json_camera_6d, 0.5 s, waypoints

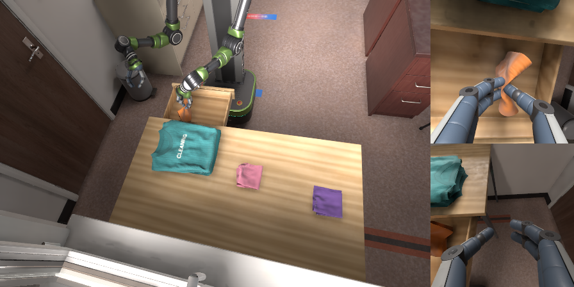R -476 -350 1470, -6 94 35, -98 -12 16, 27, tips 0 -23 146, 12 21 147, -12 21 147. L -180 -232 1502, 1 53 85, -98 -18 13, 0, tips 0 11 145, 12 -4 147, -12 -4 147. Base. Camera 2022, -11 -44 -89
{"right": {"position": [-0.476, -0.350, 1.470], "rotation": [-0.196, 0.329, -0.924, -0.979, -0.124, 0.164], "gripper": 0.027, "thumb": [0.000, -0.023, 0.146], "index": [0.012, 0.021, 0.147], "middle": [-0.012, 0.021, 0.147]}, "left": {"position": [-0.180, -0.232, 1.502], "rotation": [-0.217, 0.829, -0.515, -0.976, -0.176, 0.127], "gripper": 0.000, "thumb": [0.000, 0.011, 0.145], "index": [0.012, -0.004, 0.147], "middle": [-0.012, -0.004, 0.147]}, "base": [0.000, 0.000, 0.000]}

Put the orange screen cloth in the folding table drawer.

{"right": {"position": [-0.476, -0.350, 1.470], "rotation": [-0.196, 0.329, -0.924, -0.979, -0.124, 0.164], "gripper": 0.027, "thumb": [0.000, -0.023, 0.146], "index": [0.012, 0.022, 0.147], "middle": [-0.012, 0.022, 0.146]}, "left": {"position": [-0.099, -0.184, 1.548], "rotation": [-0.209, 0.822, -0.531, -0.963, -0.266, -0.034], "gripper": 0.000, "thumb": [0.000, -0.006, 0.137], "index": [0.012, 0.010, 0.139], "middle": [-0.012, 0.010, 0.140]}, "base": [0.000, 0.000, 0.000]}
